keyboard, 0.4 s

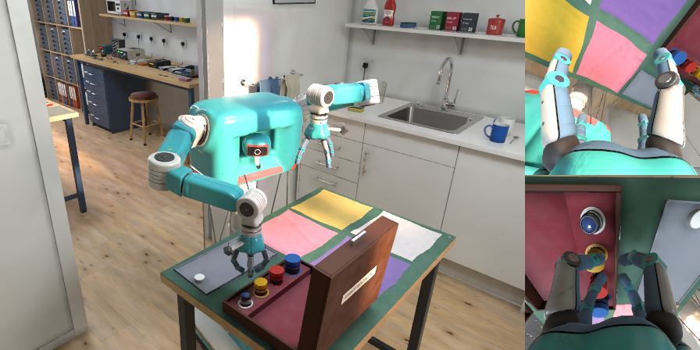R -18 746 1003, -1 100 0, -6 0 100, 31, tips 0 -23 121, 21 0 120, 0 21 120, -20 0 120. L 191 529 1340, 0 100 0, 51 0 -86, 126, tips 0 73 123, 73 0 123, 0 -73 123, -73 0 123. Base. Camera 847, 1 41 91, 100 -2 0

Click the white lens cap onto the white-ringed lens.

R> a60 f6 w27 z13 thumb 0 -6 3 index 10 0 4 middle 0 10 4 ring -11 0 4
